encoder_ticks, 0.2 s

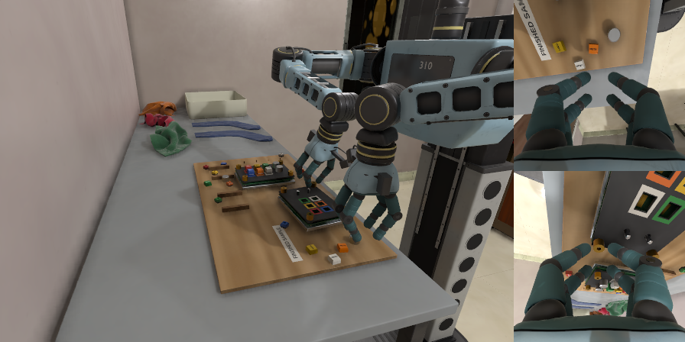R joints 92 15 -105 115 -98 97 -100, 349 -59 62, 13 -34 -93, 94 35 0, 22, tips 19 -19 131, 19 19 131, -19 19 131, -19 -19 131. L joints 116 64 -123 127 -87 76 -130, 382 237 92, 0 0 -100, -99 15 0, 23, tips 19 19 131, 19 -20 131, -19 -19 131, -19 19 131. Torso joints 649. Base. Camera 693 629 403, -25 -89 -39, -96 27 0
3099,2218,859,3355,936,3156,910,22,19,-19,131,19,19,131,-19,19,131,-19,-19,131,3372,2781,645,3492,1062,2914,572,23,19,19,131,19,-20,131,-19,-19,131,-19,19,131,649,0,0,2048

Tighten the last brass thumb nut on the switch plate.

3143,2260,815,3466,811,3064,569,22,19,-19,131,19,19,131,-19,18,131,-19,-18,131,3372,2781,645,3492,1061,2914,572,23,19,19,131,19,-19,131,-19,-19,131,-19,19,131,649,0,0,2048
